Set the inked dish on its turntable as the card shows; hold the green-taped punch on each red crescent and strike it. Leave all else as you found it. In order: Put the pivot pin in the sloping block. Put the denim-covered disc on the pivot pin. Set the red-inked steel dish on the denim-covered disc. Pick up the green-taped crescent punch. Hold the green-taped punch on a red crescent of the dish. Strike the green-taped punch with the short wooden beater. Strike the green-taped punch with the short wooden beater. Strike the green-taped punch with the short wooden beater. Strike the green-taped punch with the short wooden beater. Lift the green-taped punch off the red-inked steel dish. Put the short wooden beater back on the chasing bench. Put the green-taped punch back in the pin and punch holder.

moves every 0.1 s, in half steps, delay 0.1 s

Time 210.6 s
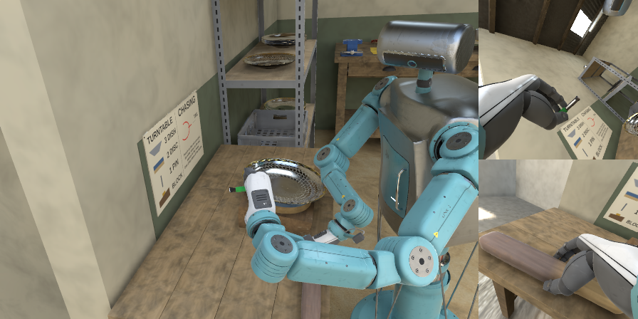C526 R538699458486592464402492519046t514514624i524575626m506575625e569654544 L500611438478541589505591459006t514467623i524446625m505445624e574635400

Rt500498500i500502500m500502500
R500498500t501495500i500506500m500505500
R500476500i500506500m500508500
R500450500t501498500m500505500 L500500502498500502500
R500422500t500501500 L507508515492502505500
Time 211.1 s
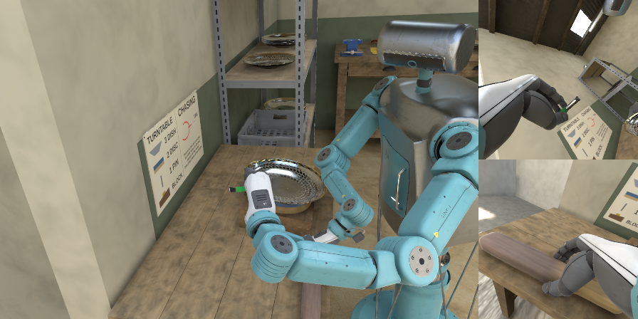C526 R538697458486592464402492520056t515510624i524580626m506581625e569654544 L500611438478541589505591459006t514467623i524446625m505445624e574635400

R500406502t500502500e472466496 L514518531485504513500
R493396508498500498500m501499500e454442503 L523530548479504519500
R487398517496500494500e441422514 L528536556472504522500
R474408534493498489500e435414540 L530538560470506524500e519514489
R460420549489498483500e439414566 L530538562470506524500e517510491
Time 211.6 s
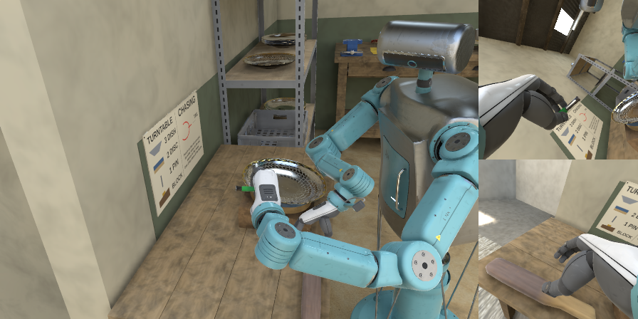C526 R537673460487592462402495520057t515511624i524582626m507582625e559642545 L505617447475551582493584446006t514467623i524446625m505445624e576639399

R449432565485496479500e452432589 L530538562470506524500
R445442572484496477500e471460598 L532536562470506526500
R442452578484496475500e487482599 L530538562470506526500
R440454578484496475500 L528536560470506524500
R438454578484496475500 L522534554470506524500
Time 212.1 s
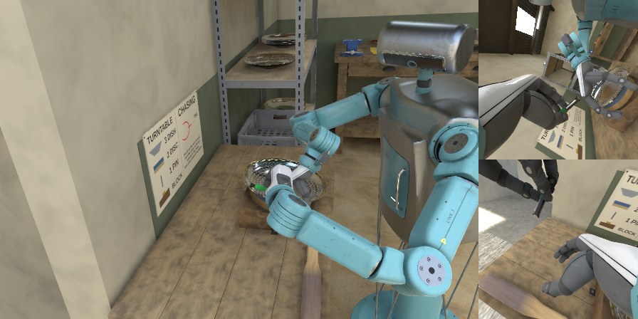C526 R525655476505587451402515516056t515511624i524582626m507582625e549628567 L512628463465565567473562426006t514467623i524446625m505445624e580641398

R438456578484496475500e509500569 L515530549470504526500
R436458578484496475500e510498559 L507526543470504526500
R435462576484496477500 L501524538470504526500
R433464571483498479500 L494520534470504526500
R435468568485498479500 L492518532472502526500
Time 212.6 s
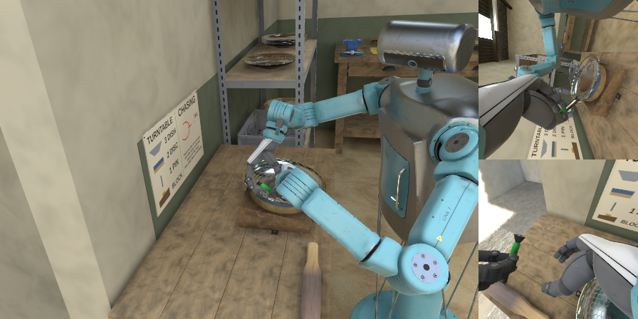C526 R509643496526575439408539508056t515511624i524582626m507582625e550626585 L515636475451572549459531414006t514467623i524446625m505445624e578641399

R446476554489498483500 L492520530472502526500
R463484538493498489500 L492522530470502526500
R481492519 L492520530470504526500
L494520532470504526500
L492520532472502526500
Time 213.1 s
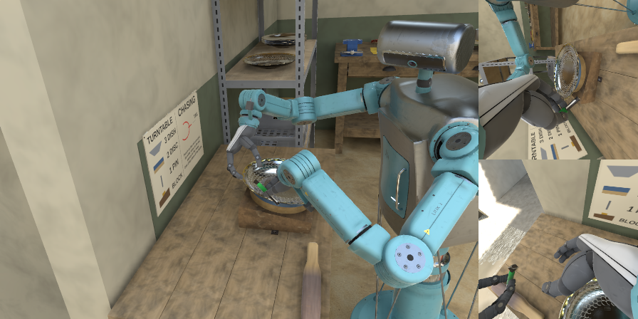C526 R497637508536565433414551502056t515511624i524582626m507582625e550622588 L512642482435569531453496412006t514467623i524446625m505445624e573638403

L492520530472502526500
L492522530470502526500
L492522530470502526500
L492522530472504526500
L492522530472504524500
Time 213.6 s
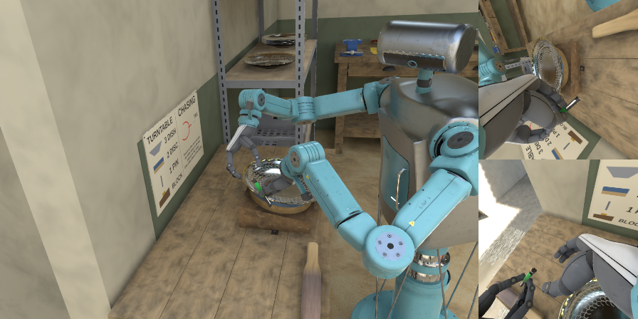C526 R497637508536565433414550503056t515511624i524582626m507582625e550622587 L509647490420558515457462418006t514467623i524446625m505445624e567637409

L494518524477502518500
L495512516485500515500
L497506508493500508500
L500502502498500502500
hold
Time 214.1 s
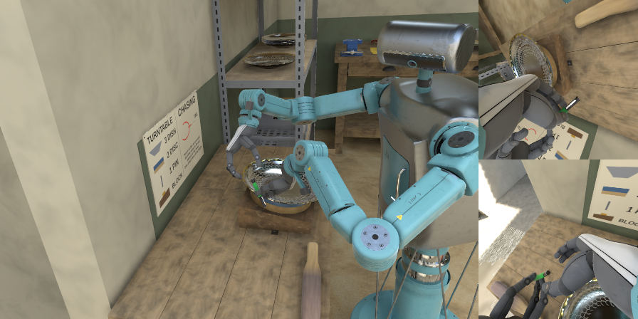C526 R497637508536565433414550503056t515511624i524582626m507582625e550622587 L507651495412547508463442427006t514467623i524446625m505445624e564637415

hold
R505516490494502498500t500503500i500497500m500497500
R512532479490502495500t500508500i500492500m500491500
R514534475t500512500i500488500m500489500
R512524475t500505500i500498500m500498500
